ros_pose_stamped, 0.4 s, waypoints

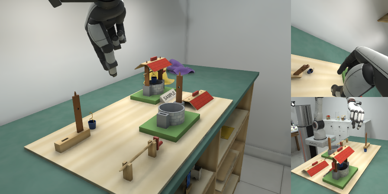R 648 -202 220, -6 -21 -98, 84 -55 7, 22, tips 21 36 176, 22 97 178, 9 62 105, -14 57 94, -30 55 84. Base. Camera 211 282 361, 51 -79 -34, -84 -54 -2
pose: {position: {x: 0.6481, y: -0.2023, z: 0.2205}, orientation: {x: 0.876, y: 0.470, z: -0.075, w: 0.080}}
gripper: {position: 0.0219}
thumb: {thumb_x: 0.0207, thumb_y: 0.0362, thumb_z: 0.1760}
index: {index_x: 0.0219, index_y: 0.0968, index_z: 0.1782}
middle: {middle_x: 0.0089, middle_y: 0.0620, middle_z: 0.1054}
ring: {ring_x: -0.0141, ring_y: 0.0570, ring_z: 0.0939}
little: {little_x: -0.0301, little_y: 0.0552, little_z: 0.0845}
base: {forward: 0.0000, left: 0.0000, turn_left: 0.000}

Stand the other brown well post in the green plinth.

pose: {position: {x: 0.7064, y: -0.1196, z: 0.1938}, orientation: {x: 0.734, y: 0.671, z: -0.054, w: 0.092}}
gripper: {position: 0.0221}
thumb: {thumb_x: 0.0209, thumb_y: 0.0363, thumb_z: 0.1760}
index: {index_x: 0.0217, index_y: 0.0963, index_z: 0.1781}
middle: {middle_x: 0.0087, middle_y: 0.0622, middle_z: 0.1057}
ring: {ring_x: -0.0142, ring_y: 0.0576, ring_z: 0.0934}
little: {little_x: -0.0298, little_y: 0.0551, little_z: 0.0844}
base: {forward: 0.0000, left: -0.0002, turn_left: 0.000}
